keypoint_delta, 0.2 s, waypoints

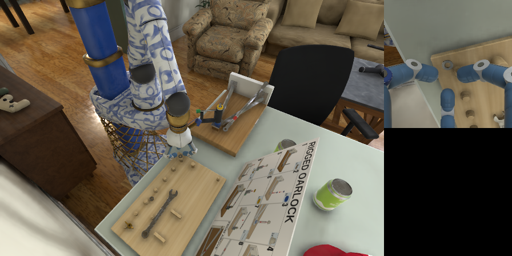R -36 618 432, 0 100 1, 19 1 -98, 26, tips 0 -21 133, 18 10 132, -18 10 132. Base. Camera 1407, 1 74 67, 100 -2 0

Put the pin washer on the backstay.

R502514503498500504500500495t500500500i500500500m500500500
